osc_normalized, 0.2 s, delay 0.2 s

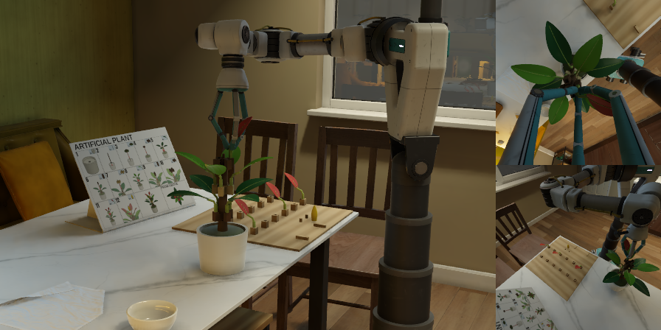R 462 -107 333, 3 16 -99, -92 38 3, 2, tips 0 -8 199, 5 3 199, -8 4 199. Base. Camera 656 1736 698, -13 -97 -22, -99 13 1

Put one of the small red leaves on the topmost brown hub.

[-0.001, 0.001, -0.030, 0.000, 0.000, 0.000, 1.00, 0.000, 0.000, 0.000, 0.000, 0.000, 0.000, 0.000, 0.000, 0.000, 0.000, 0.000, 0.000]
